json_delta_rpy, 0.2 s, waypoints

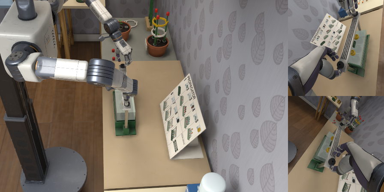R 487 -17 1055, 0 0 -100, -2 100 0, 39, tips 15 20 124, 24 74 125, 6 74 125, -10 40 66, -21 39 60. L 446 295 1056, 0 -1 -100, -78 62 0, 39, tips 15 -20 124, 24 -74 125, 6 -73 125, -10 -40 66, -21 -39 59. Camera 522 -1214 2295, 3 71 -71, 100 2 7

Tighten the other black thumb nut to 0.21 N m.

{"right": {"position": {"x": 0.4, "y": 0.9, "z": 0.0}, "rotation": {"roll": 0.0, "pitch": 0.0, "yaw": 4.0}, "thumb": {"thumb_x": -0.1, "thumb_y": 0.2, "thumb_z": 0.0}, "index": {"index_x": -0.3, "index_y": 0.3, "index_z": 0.5}, "middle": {"middle_x": -0.3, "middle_y": 0.9, "middle_z": -0.8}, "ring": {"ring_x": -0.1, "ring_y": 0.1, "ring_z": -0.7}, "little": {"little_x": 0.3, "little_y": -0.1, "little_z": 0.0}}, "left": {"rotation": {"roll": 0.0, "pitch": 0.0, "yaw": 3.5}, "thumb": {"thumb_x": 0.1, "thumb_y": 0.0, "thumb_z": 0.0}, "index": {"index_x": 0.0, "index_y": 0.1, "index_z": 0.0}, "middle": {"middle_x": 0.0, "middle_y": -0.1, "middle_z": 0.0}, "ring": {"ring_x": 0.0, "ring_y": 0.0, "ring_z": 0.2}, "little": {"little_x": 0.7, "little_y": -0.1, "little_z": -0.5}}}
